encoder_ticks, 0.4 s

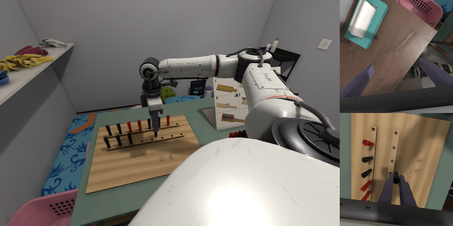R joints 98 73 -102 104 -89 85 -19, 427 -400 883, 1 0 -100, -76 65 -1, 16. L joints -42 130 44 82 119 -89 19, 491 385 1043, 0 0 -100, 0 -100 0, 128. Torso joints 327. Base. Head -55 38. Camera 119 -71 1309, 45 -65 -62, -82 -57 0
3164,2883,892,3230,1035,3020,1830,16,1570,3531,2545,2978,3406,1039,2269,128,327,0,0,2048,1422,2481

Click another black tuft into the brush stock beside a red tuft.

3173,3139,918,3381,1011,3073,1728,12,1567,3529,2543,2982,3403,1045,2271,128,331,0,0,2048,1422,2481
